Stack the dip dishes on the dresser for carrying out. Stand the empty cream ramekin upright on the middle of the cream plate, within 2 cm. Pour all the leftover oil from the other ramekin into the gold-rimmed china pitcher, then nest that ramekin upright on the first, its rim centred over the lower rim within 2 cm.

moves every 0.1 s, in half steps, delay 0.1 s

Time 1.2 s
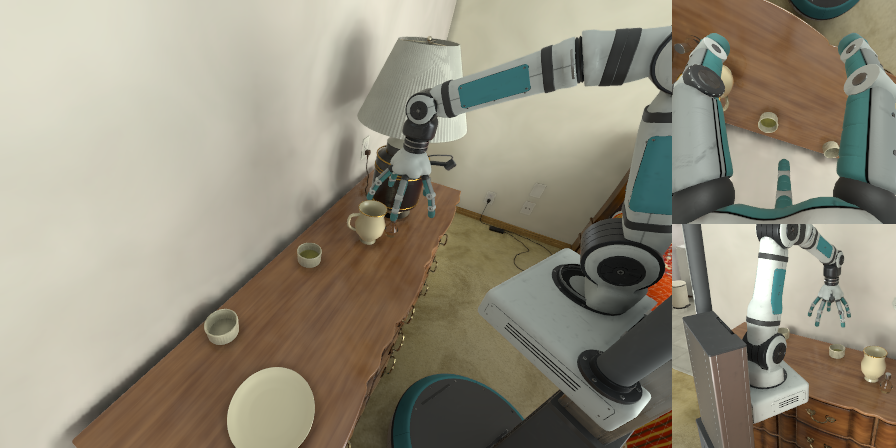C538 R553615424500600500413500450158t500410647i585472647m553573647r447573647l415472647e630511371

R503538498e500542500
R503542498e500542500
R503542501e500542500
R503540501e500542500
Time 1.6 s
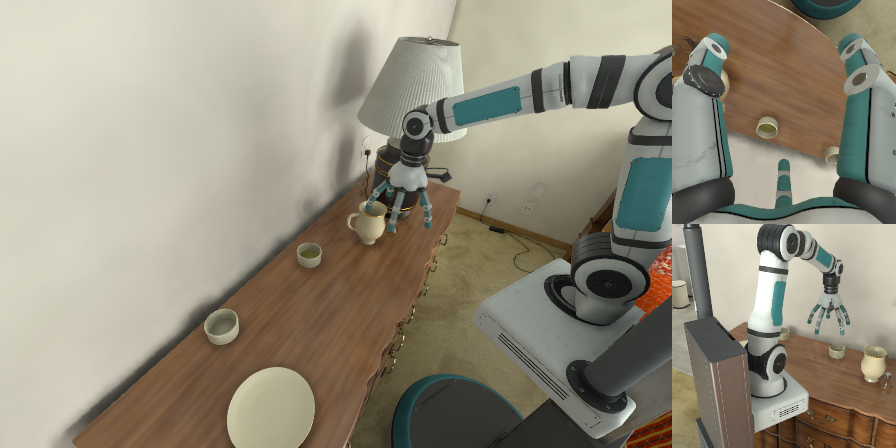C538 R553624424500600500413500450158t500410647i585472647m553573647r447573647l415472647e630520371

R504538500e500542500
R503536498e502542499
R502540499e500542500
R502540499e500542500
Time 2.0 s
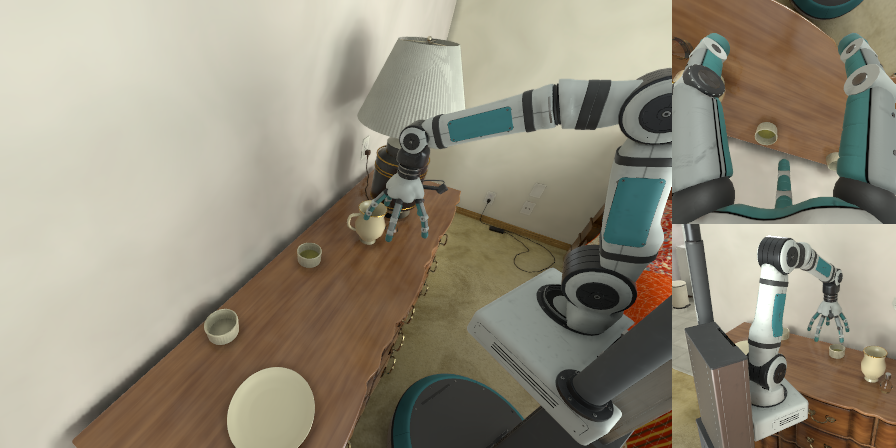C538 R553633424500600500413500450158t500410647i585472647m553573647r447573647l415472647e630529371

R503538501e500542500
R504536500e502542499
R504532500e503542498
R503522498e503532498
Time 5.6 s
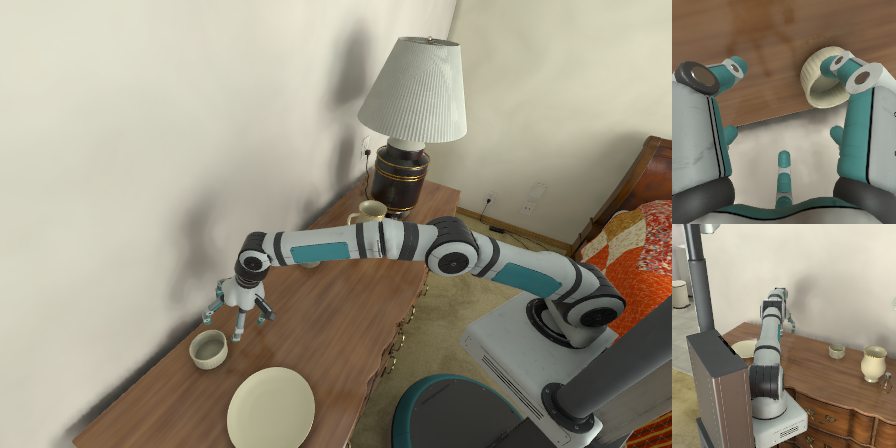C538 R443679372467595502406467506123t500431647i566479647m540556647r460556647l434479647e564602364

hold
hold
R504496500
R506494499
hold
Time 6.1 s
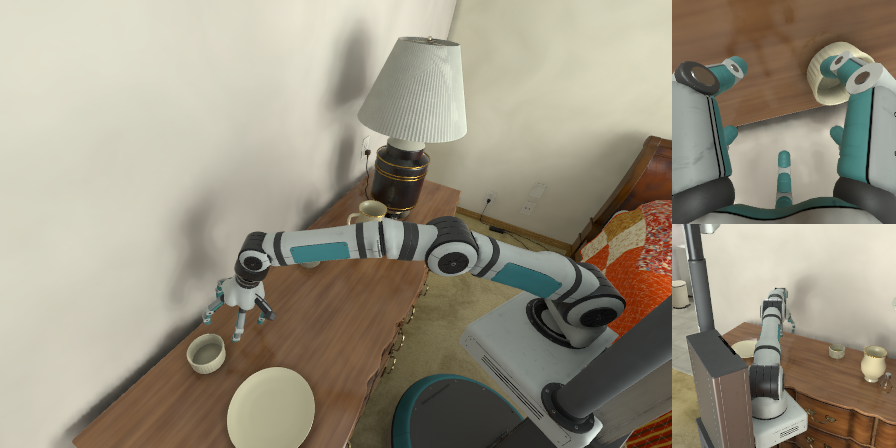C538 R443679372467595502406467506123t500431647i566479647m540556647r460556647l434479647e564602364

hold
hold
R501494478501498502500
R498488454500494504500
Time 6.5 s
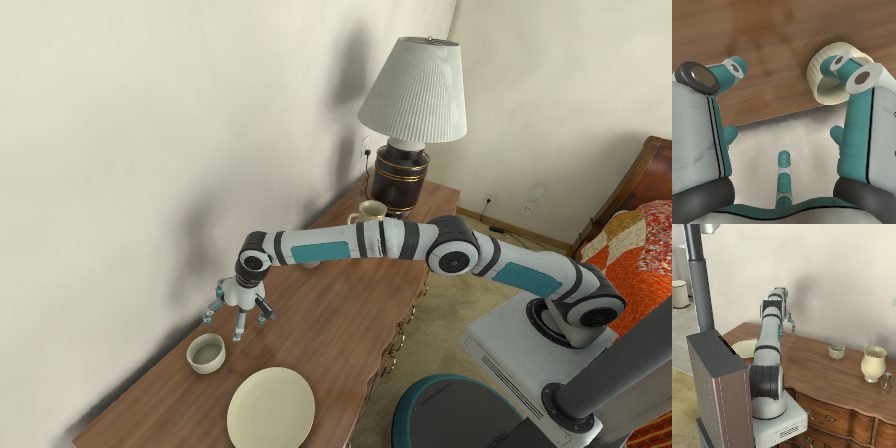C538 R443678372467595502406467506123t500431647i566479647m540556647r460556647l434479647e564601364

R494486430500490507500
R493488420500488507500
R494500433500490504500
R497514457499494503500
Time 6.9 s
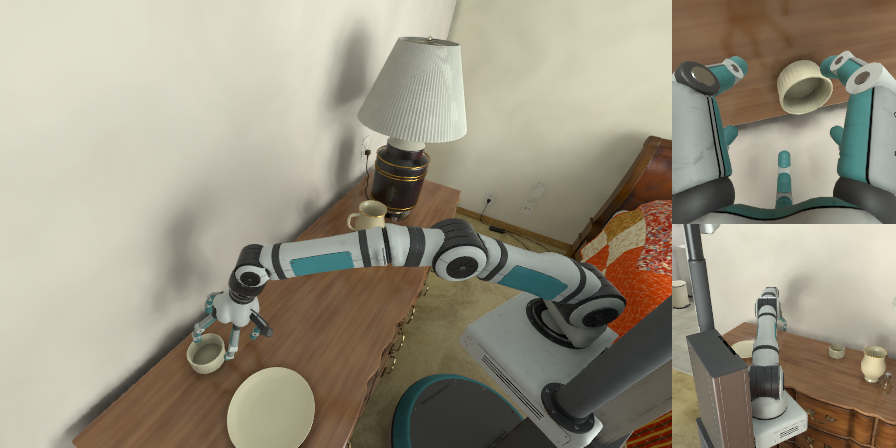C538 R441676357463593500407463499123t500431647i566479647m540556647r460556647l434479647e565599358

R500512481
R503500493
R503496498501500502500
hold
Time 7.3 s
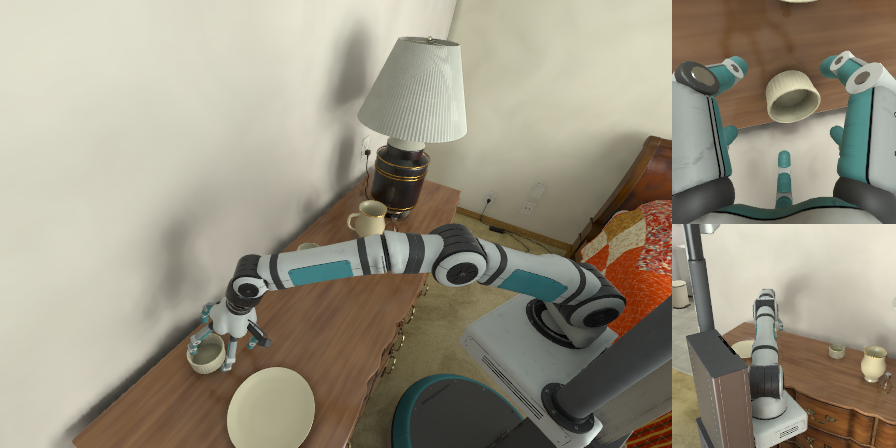C538 R440679353463593499407463498123t500431647i566479647m540556647r460556647l434479647e564601356

hold
Rt500514500i489504500m505506500r495506500l511504500
Rt500522501i485505500m502502501r498502501l515505500
Rt500519502i485505500m502502501r498502501l515505500
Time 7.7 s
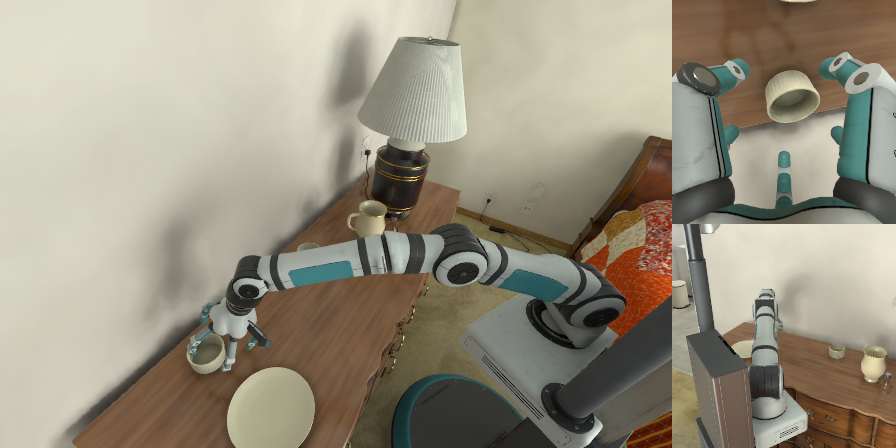C538 R440679353462593499407462498123t500438647i561480647m542559647r458559647l439480647e564600356

Rt500516501i488504500m502502501r498502501l512504500
Rt500516500i489503500l511503500
Rt500517499i490503500m503503500r497503500l510503500
Rt500517498i490503500m503504500r497504500l510503500
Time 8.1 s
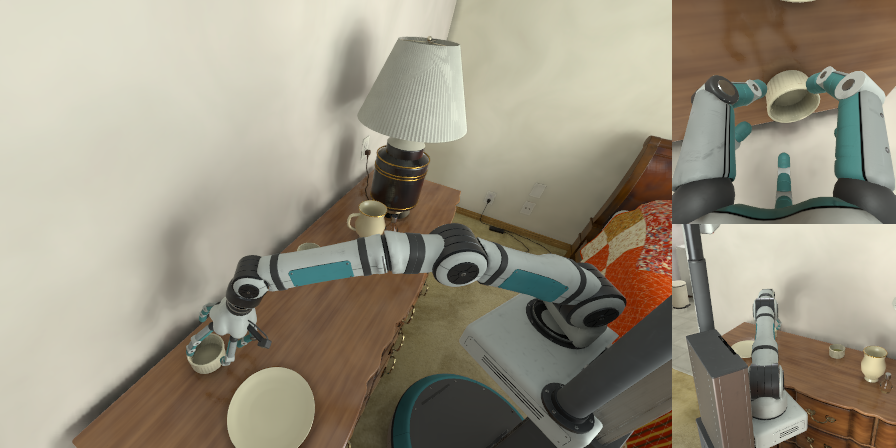C538 R440679353462593499407462498112t500460649i546485647m545562648r455562648l454485647e564600356

Rt500512498i490503500m503504500r497504500l510503500
Rm503504500r497504500
Rm503504500r497504500
Rm503504499r497504499
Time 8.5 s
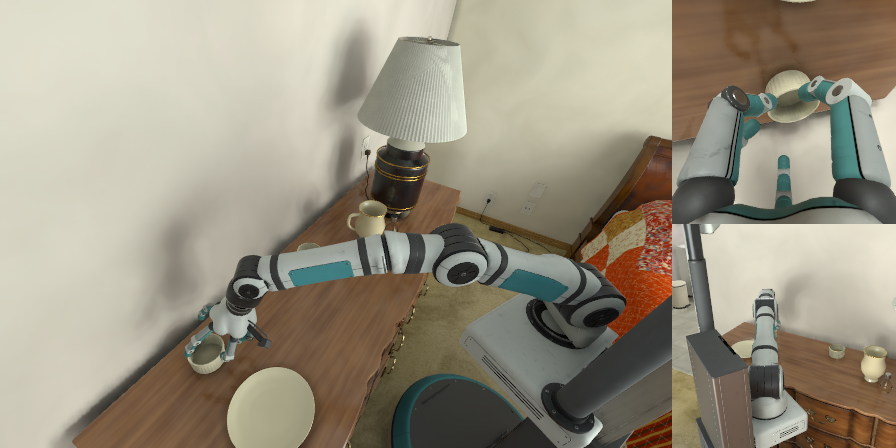C538 R440679353462593499407462498111t500475647i536488647m549566648r451566648l464488647e564600356

Rt500501500m503505499r497505499
Rm503504499r497504499
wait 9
R500516500
R496538500
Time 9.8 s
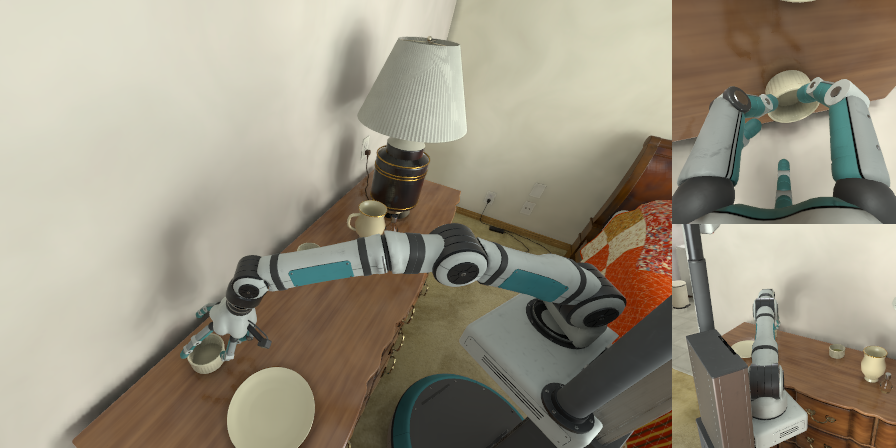C538 R440679353462593499407462498120t500476647i535488647m553573647r447573647l465488647e564600356

R491554501
R489554502
R491550501
R496542500
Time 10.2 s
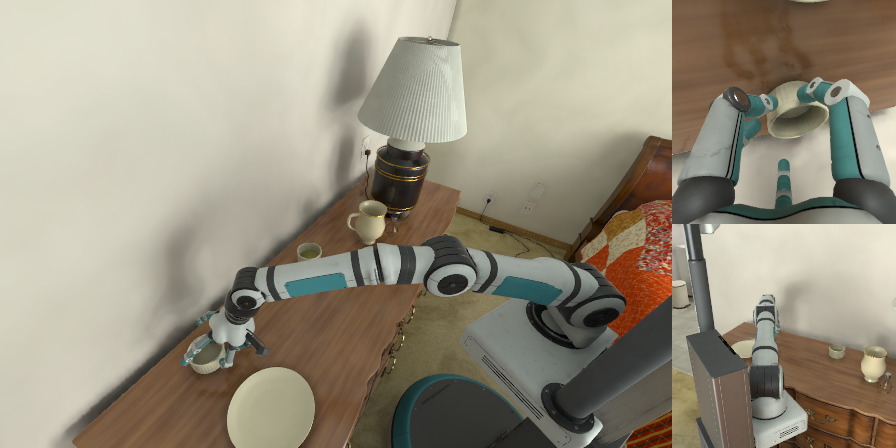C538 R438689353463593499407463498120t500476647i535488647m553573647r447573647l465488647e562610356

R499532498
R499522498
hold
hold
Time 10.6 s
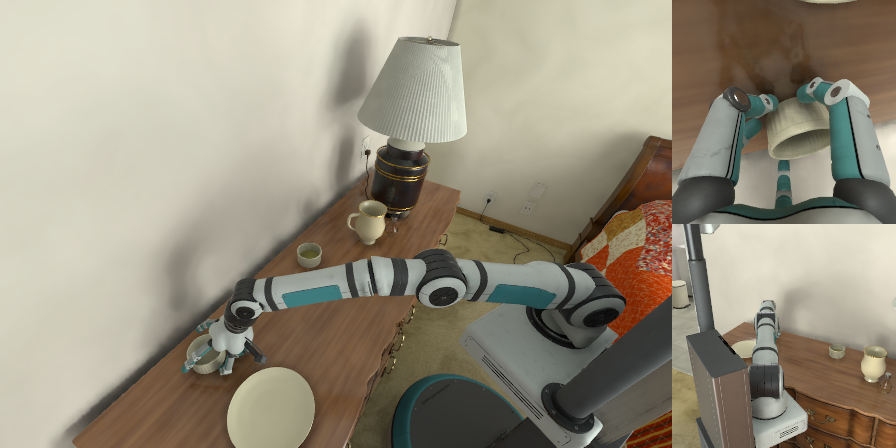C538 R436697353462593499407462498120t500476646i535488647m553573647r447573647l465488647e560618356

R504500500t500498502
Rt500496502
Rt500497502i493503501m500501499r500501499l507503501
Rt500500501i494502501m496494502r504494502l506502501
Rt500510500i494502501m495494502r505494502l506502501
Ri494502501m495493502r505493502l506502501
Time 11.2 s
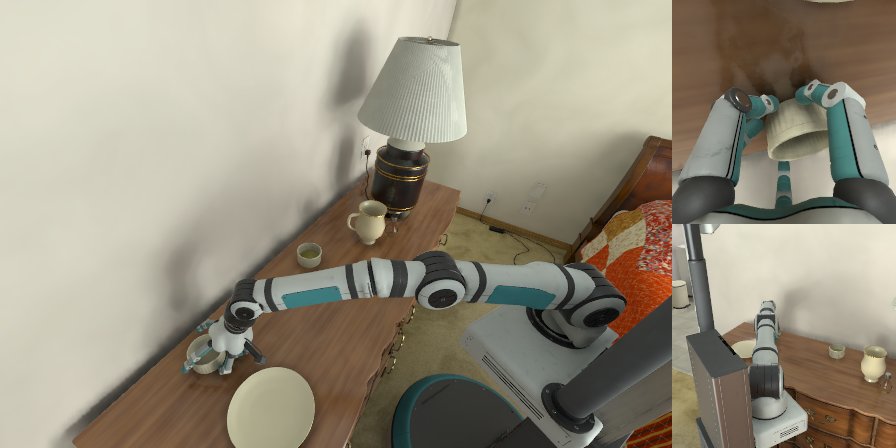C538 R436697353462593499407462498118t500477647i531490648m552572647r448572647l469490648e560619356

Rt500508500i494502501m496495501r504495501l506502501
Rt500504500i494502501m496495501r504495501l506502501
Rt500504500i494502501m496495501r504495501l506502501
Rt500505500i493501501m496494501r504495501l507502500
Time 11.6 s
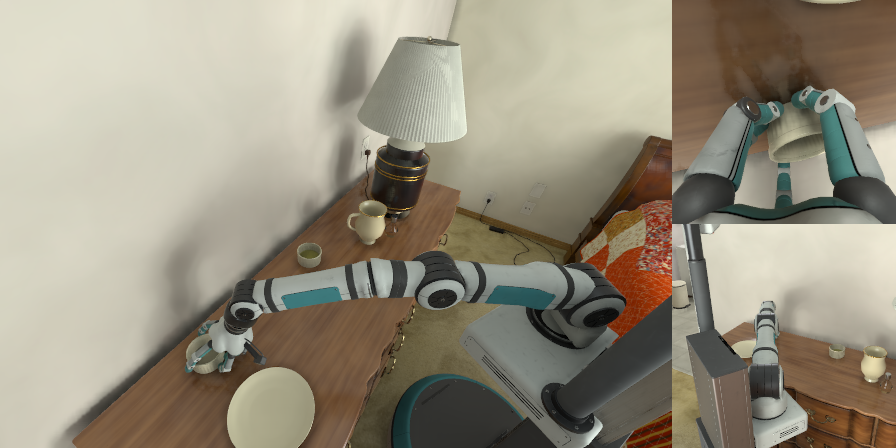C538 R436698353462593499407462498100t500486647i525492649m547565649r453565649l475492649e560619356

Rt500506499i493501500m495493501r505494501l510503498
Rt500506499i491502498m495494501l512504496
Rt500507498m495495501l509504496
Rt500507498i493501498r504496501l506504497
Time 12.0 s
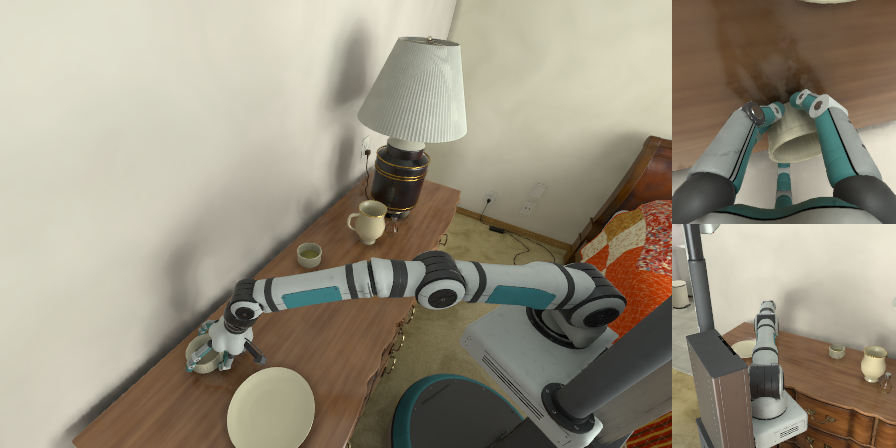C538 R436697353462593499407462498096t500488649i523493651m547563649r454563649l480493650e560619356

Rt500507498i495500499m494494502l503503498
R504496500
R509478499500500500500
R517458497501500497500i497500499
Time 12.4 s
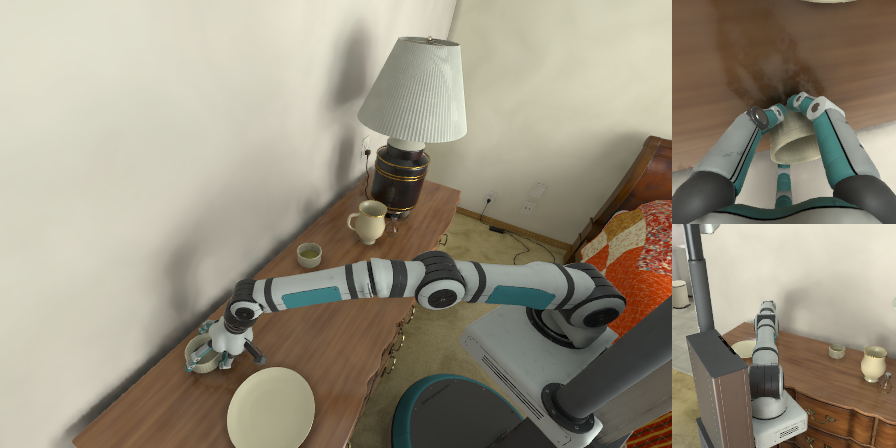C538 R436697353462593499407462498096t500491649i519493651m547565648r454564648l481494649e560619356

R535440485500498496500i496501499
R555438471500496493500i495501499
R571452458501494494500i495501499m494494502
R582474449500492496500i495501499
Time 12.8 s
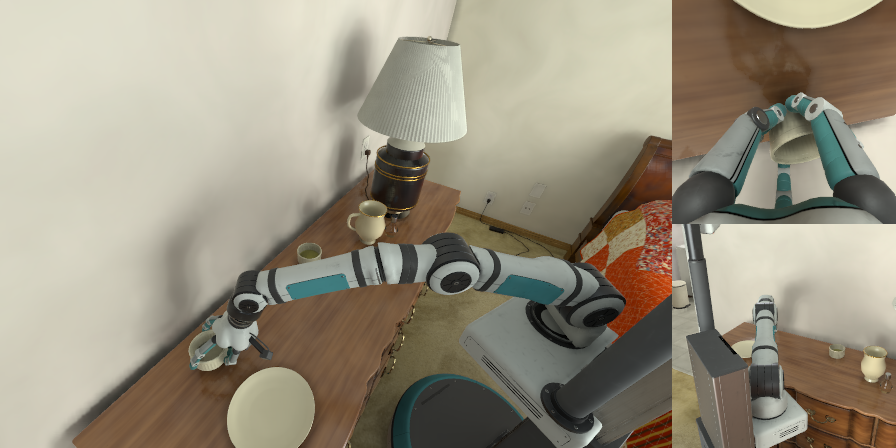C538 R443687350466594499406466496096t500491649i517493650m547564648r454563648l481494649e563603355

R588488445501490497500t500506497i495502499
R593494445501490497500
R593498442499490498500
R593498442500490500500
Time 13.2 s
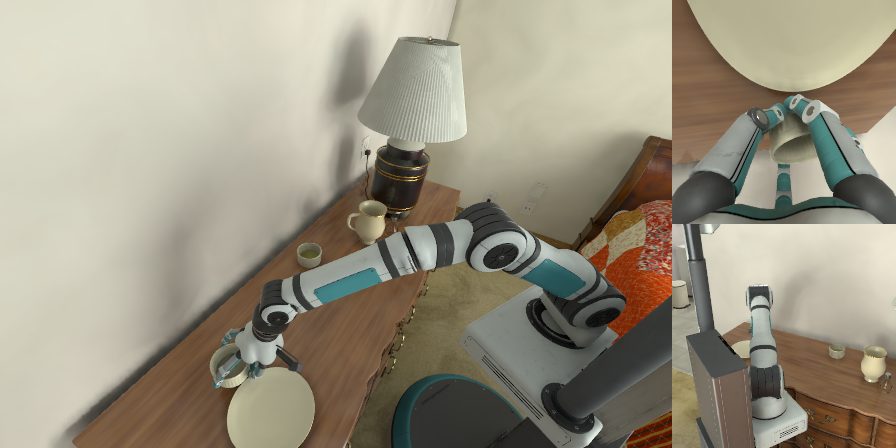C538 R461684339468595497406468490096t500491649i516492651m547564648r454563648l481494649e574582350

R590502444500488500500
R583508448500488500500
R564518463499492498500
R541524475499496498500
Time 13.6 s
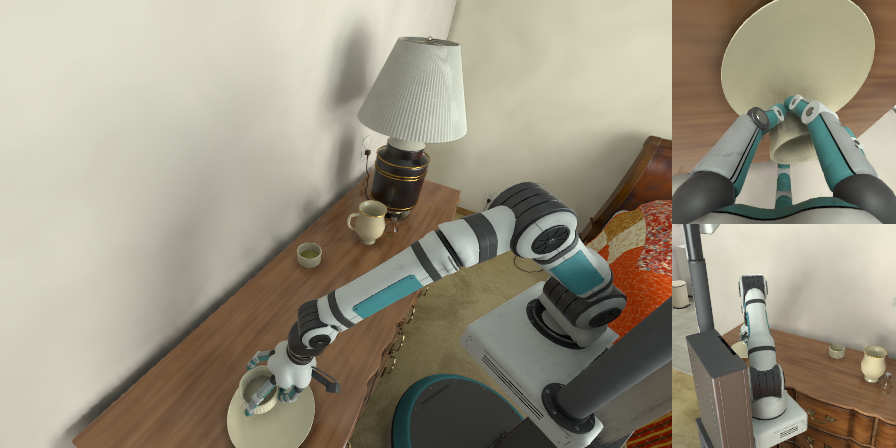C538 R480686327468595494407468482095t500491649i515493651m547564648r453564648l481494649e584569346

R519518488
R508506497500498500500
hold
hold
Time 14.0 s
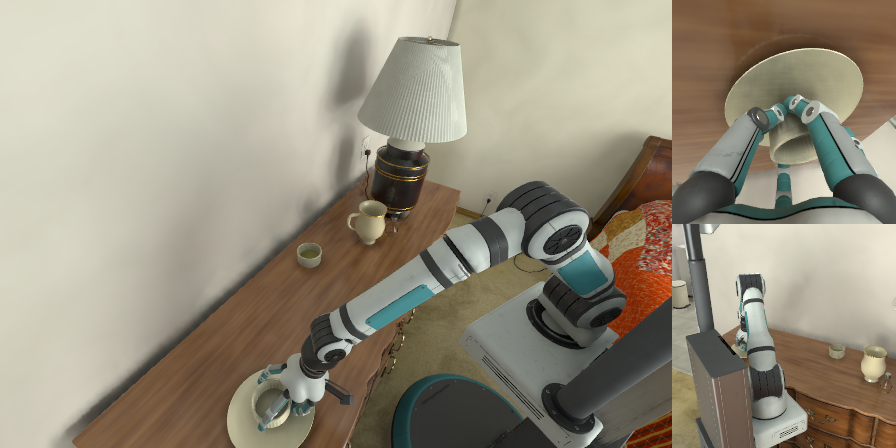C538 R485690323469595493407468480095t500491649i515492651m547564648r453564648l481494649e585568345

hold
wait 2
R500498500
hold
hold
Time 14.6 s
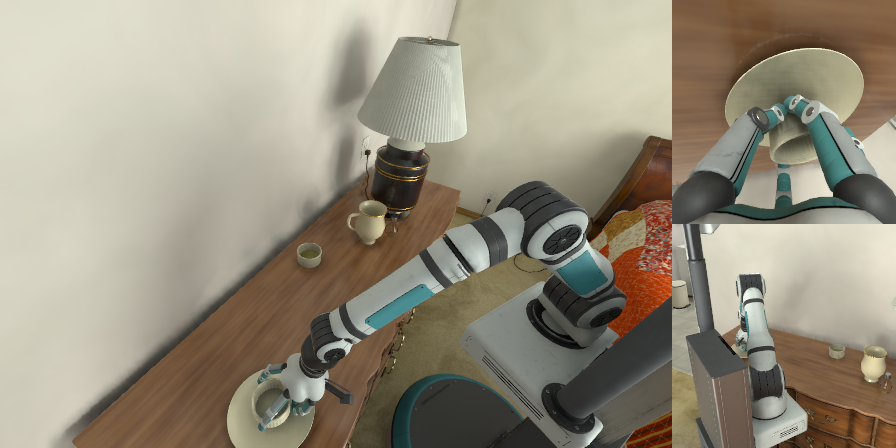C538 R485690323469595493407469480095t500491649i515493651m547564648r453564648l481494649e585569345

hold
R500508500499500503500
R500518500
R501522502
R500518500
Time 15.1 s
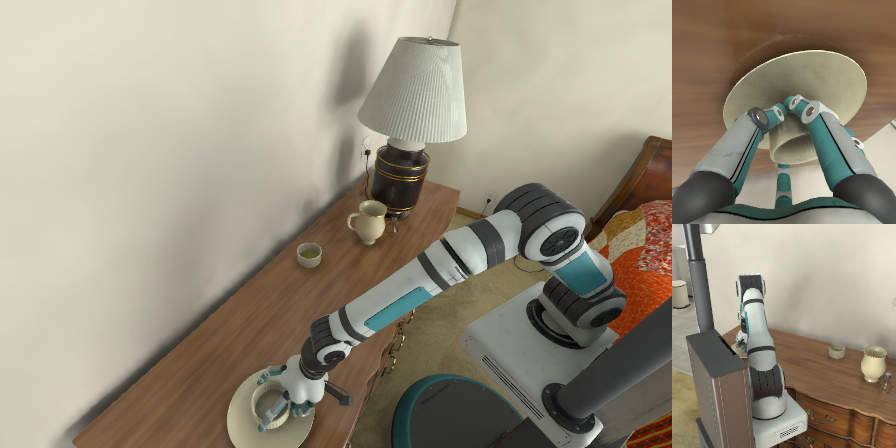C538 R485692323469595493407468480095t500491649i515493651m547564648r453564648l481494649e584570344

R503514501
R503508501
R503504501
hold
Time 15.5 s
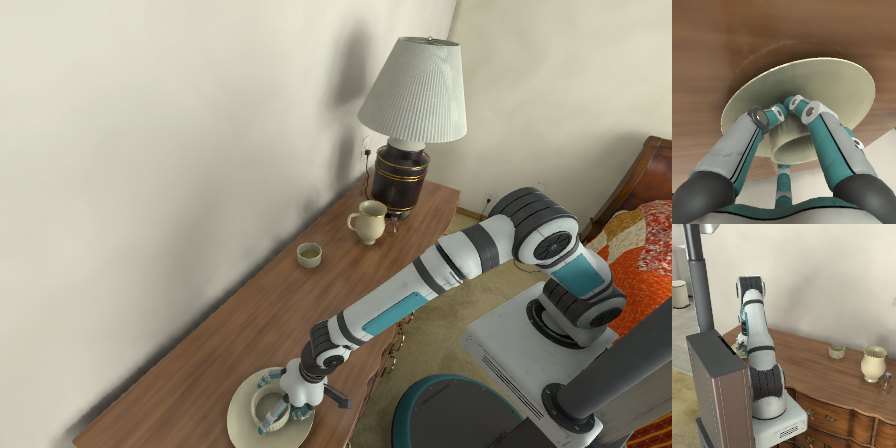C538 R484695323468595493408468480095t500492649i515493651m547565648r453564648l482494649e582571344

hold
Rt500494500i507498501m502502500r498502500l493498500
Rt500491500i507499500m502503500l494498500
Rl494497499
Rt500492500i507499500m502502500r500502501l495498500
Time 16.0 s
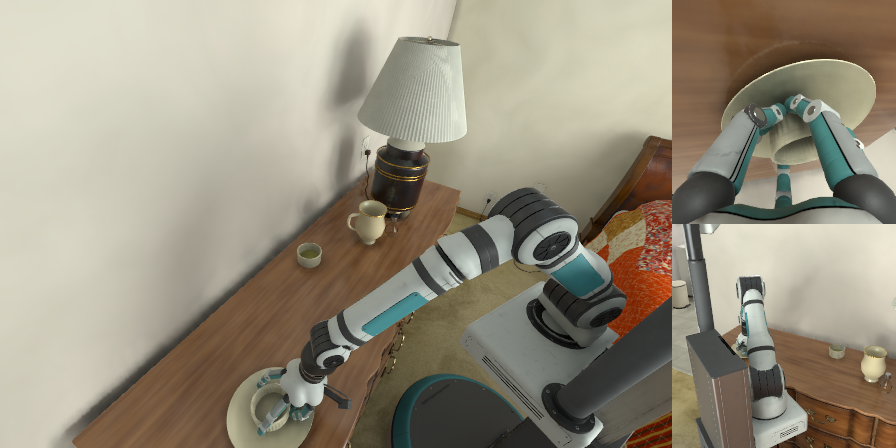C538 R484696323468595493408467480101t500488648i517493650m548567648r451566648l478494649e582572344

Rt500496500i506498500m502503499r499503500l498499500
Rt500496501i506497500m503504499r498504499
Rt500498502i508495501m503504499r496505498
Rt500499503i507495502m503504499
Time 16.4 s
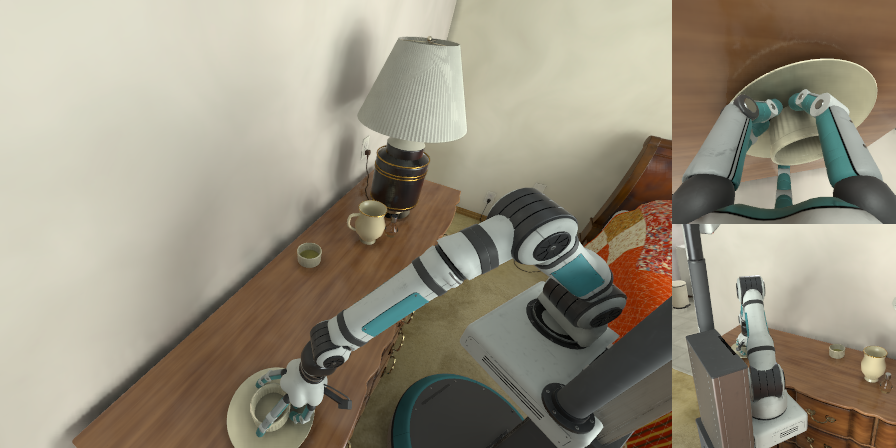C538 R484696323468595493408467480109t500483648i522492650m551570648r450569648l474492648e582572344

Rt500500503i504495502
Ri497498501
hold
hold
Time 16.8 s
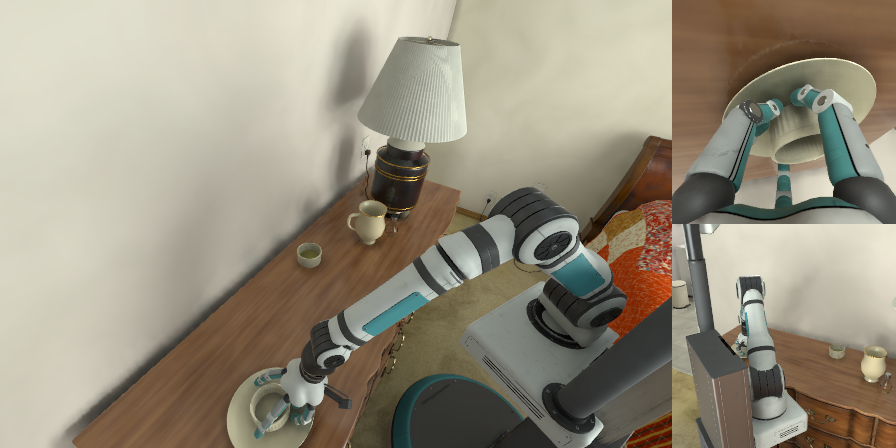C538 R485695323468595493408467480115t500484650i526489651m554574647r447573647l475492648e582571344

R506482501t500498497i496503499
R511458503t500493499i495504499
R515428505500498500500t500498498i499503499r499501500
R519412512502496499500t500501499i505500499m500501499r499502499l499500499
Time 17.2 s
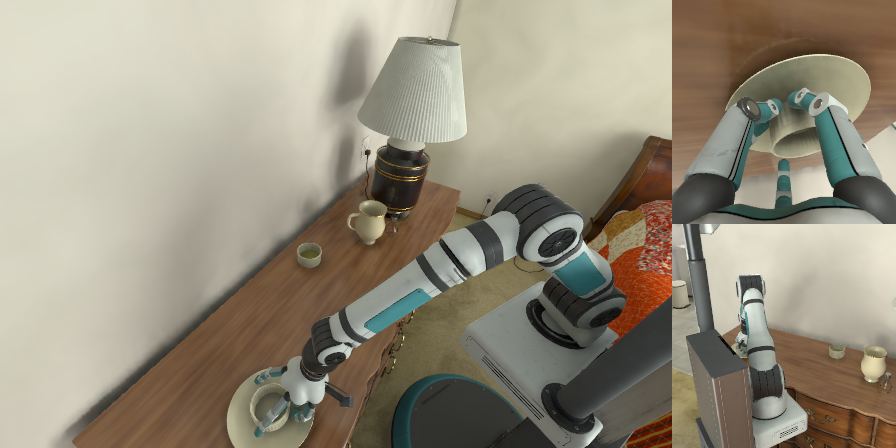C538 R485692323468595493408467480117t500482648i522491650m554574647r447573647l475492648e584569345

R516414537506494499500m501501499
R513432567510490496500i506498500l499499499
R506458590511482495500t500501499i505499499l499499499
R502480602513476494500l499499499
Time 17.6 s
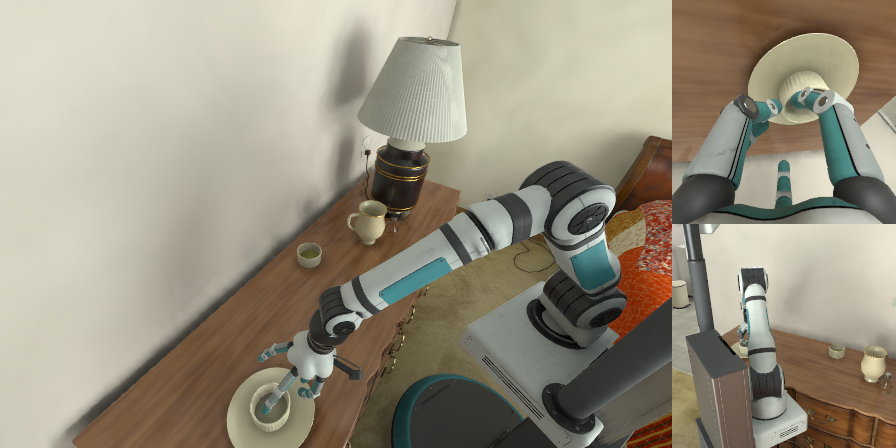C538 R489675331470595495408469474118t500483648i526492649m554575646r446574646l474492647e593560349

R501492608514472492500i501500498
R501496608514470492500i499500498
R501498608514470492500
R499498609514468492500
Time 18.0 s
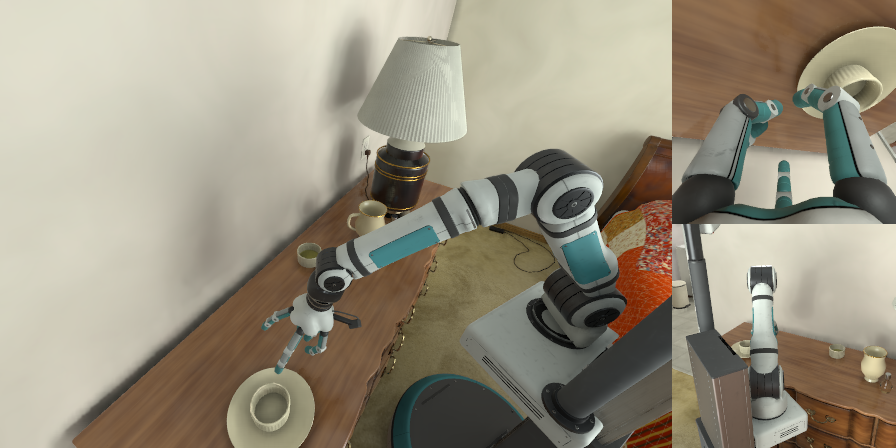C538 R489672354475597498414477453118t500484647i528491647m554575646r446575646l473491646e593560357

R499498609513468490500
R501500608511468491500
R500498606511468491500
R500498606508466490500
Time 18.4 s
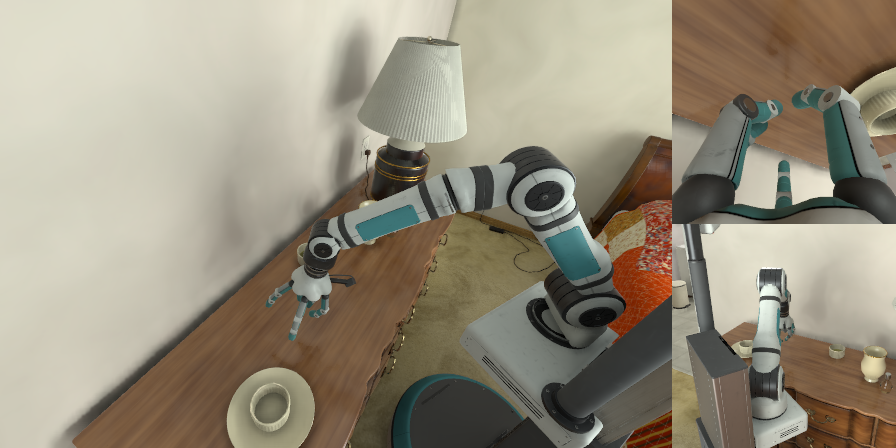C538 R488672378482598501427488433118t500484647i527491647m554575646r446575646l473491646e590563366

R500498606505466490500
R501498608505466490500
R501498608505466490500
R501496608504466491500
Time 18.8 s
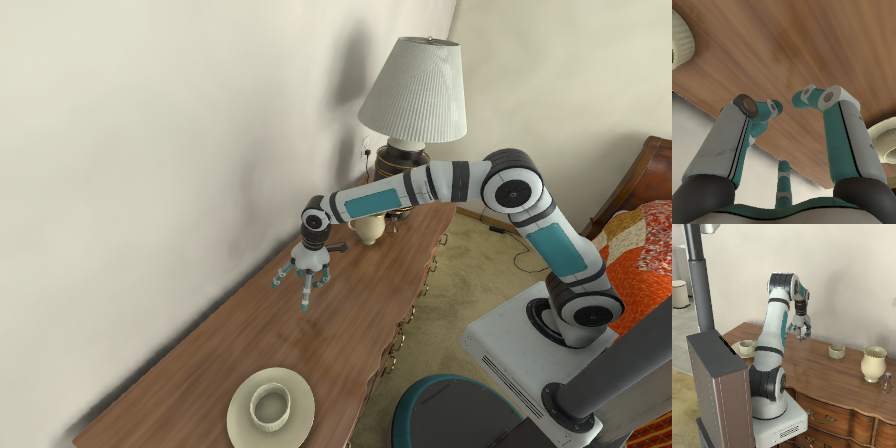C538 R488672401490599502446496416118t500484647i527491647m554575646r446575646l473491646e585569375

R500498606502466492500
R500498606501466490500
R501500608500470493500
R502504605500478496500
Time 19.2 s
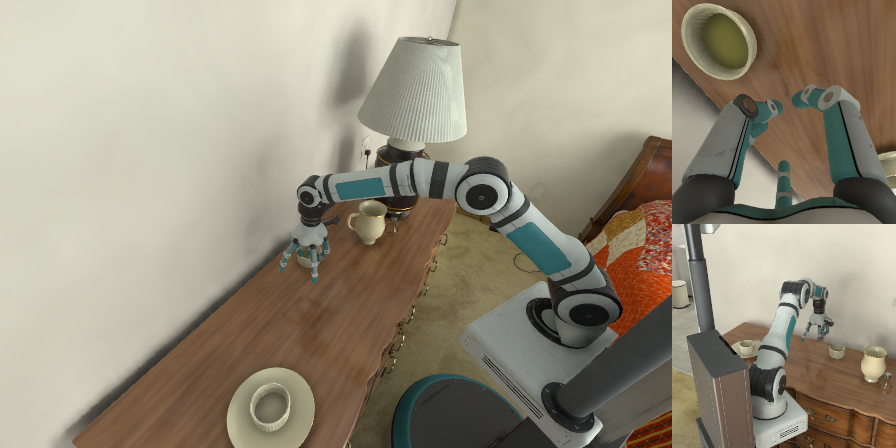C538 R488672425497600501470500405118t500484647i527491647m554575646r446575646l473491646e580579386

R502514595500488496500
R502528583
R502536556
R501534525
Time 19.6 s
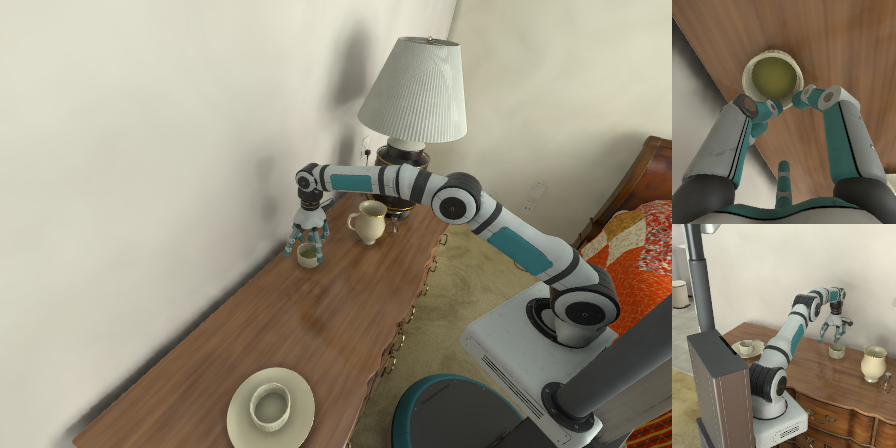C538 R488676446500600500480500402118t500484647i527491647m554575646r446575646l473491646e576595398

R501518506
R503506501
hold
hold
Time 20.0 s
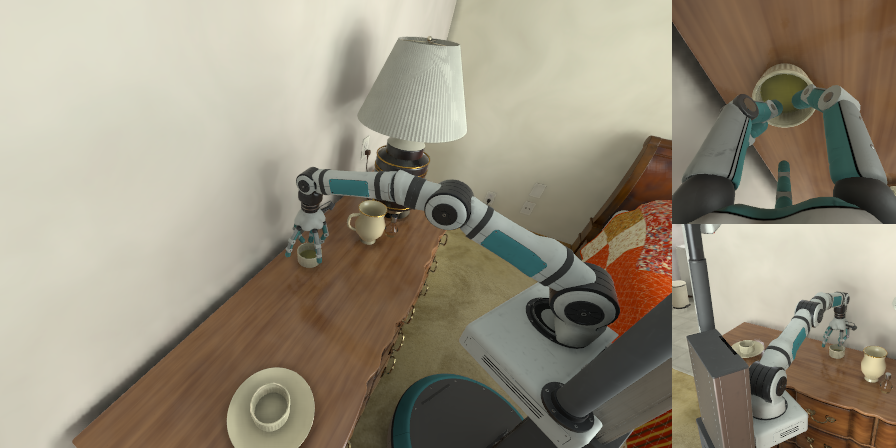C538 R488681449500600500480500402118t500484647i527491647m554575646r446575646l473491646e575600400

hold
hold
R503496498
R504496495
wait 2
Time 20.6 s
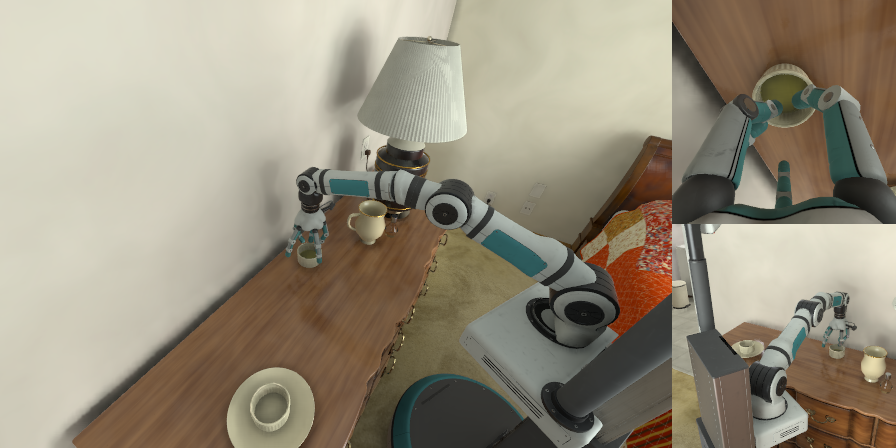C538 R488681449500600500480500402118t500484647i527491647m554575646r446575646l473491646e575599399

hold
Rt500491498i508498500m498498500r502497501l492498500
Rt500488500i512496502m498497500r503496501l488496502
Rt500486502i512496502m497497501r503496501l488496503
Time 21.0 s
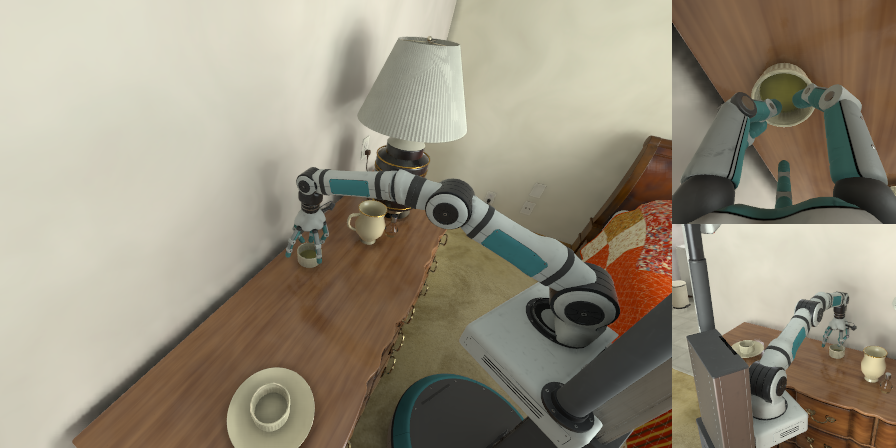C538 R488681449500600500480500402118t500480646i530490647m553573646r447573646l470490647e575599399

Rt500481503i513496502m497495501r503496501l487496502
Rt500481503i512496501m496495502r503496501l488496501
Rt500482501i511496500m497495501r503496501l490497500
Rt500482500i511497500m497496501r503496501l490497500
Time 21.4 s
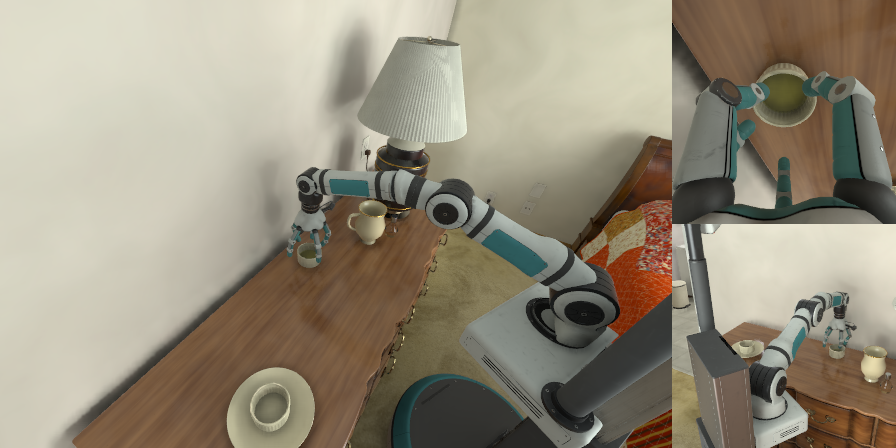C538 R488681449500600500480500402125t500458649i544486649m550568647r450568647l455485649e575599399

Rt500483498i510497499m497496500r503496500l490497499
Rt500483498i510497499m497496500l490497499
Rt500488498i510497498m497496500r502497500l490497498
Ri510497498m497496500r503496500l490497498
